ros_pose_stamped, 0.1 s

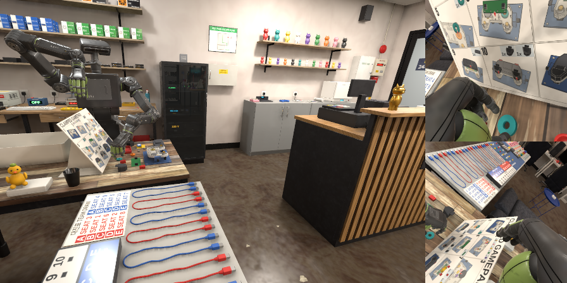R 424 -45 1106, 0 0 -100, 100 0 0, 96, tips 15 -12 123, 21 106 124, 4 106 125, -13 107 122, -28 104 102. L 554 97 768, -6 -3 -100, -63 77 1, 18, tips 15 -24 124, 15 -70 125, 7 -44 74, -10 -40 66, -21 -39 59. Base. Camera 1747 137 1244, -86 40 -32, 41 91 4
right_pose: {position: {x: 0.4242, y: -0.0450, z: 1.1064}, orientation: {x: 0.707, y: 0.707, z: -0.001, w: 0.000}}
right_gripper: {position: 0.0960}
right_thumb: {thumb_x: 0.0150, thumb_y: -0.0120, thumb_z: 0.1231}
right_index: {index_x: 0.0211, index_y: 0.1056, index_z: 0.1242}
right_middle: {middle_x: 0.0040, middle_y: 0.1063, middle_z: 0.1253}
right_ring: {ring_x: -0.0125, ring_y: 0.1067, ring_z: 0.1216}
right_little: {little_x: -0.0281, little_y: 0.1044, little_z: 0.1022}
left_pose: {position: {x: 0.5542, y: 0.0970, z: 0.7676}, orientation: {x: 0.336, y: -0.941, z: 0.004, w: 0.032}}
left_gripper: {position: 0.0184}
left_thumb: {thumb_x: 0.0152, thumb_y: -0.0235, thumb_z: 0.1240}
left_index: {index_x: 0.0151, index_y: -0.0704, index_z: 0.1252}
left_middle: {middle_x: 0.0066, middle_y: -0.0436, middle_z: 0.0744}
left_ring: {ring_x: -0.0098, ring_y: -0.0404, ring_z: 0.0661}
left_little: {little_x: -0.0214, little_y: -0.0391, little_z: 0.0594}
base: {forward: 0.0000, left: 0.0000, turn_left: 0.000}

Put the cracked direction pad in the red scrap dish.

left_pose: {position: {x: 0.5543, y: 0.0972, z: 0.7765}, orientation: {x: 0.336, y: -0.941, z: 0.005, w: 0.032}}
left_gripper: {position: 0.0189}
left_thumb: {thumb_x: 0.0152, thumb_y: -0.0233, thumb_z: 0.1240}
left_index: {index_x: 0.0153, index_y: -0.0702, index_z: 0.1252}
left_middle: {middle_x: 0.0066, middle_y: -0.0437, middle_z: 0.0746}
left_ring: {ring_x: -0.0099, ring_y: -0.0405, ring_z: 0.0653}
left_little: {little_x: -0.0204, little_y: -0.0391, little_z: 0.0588}
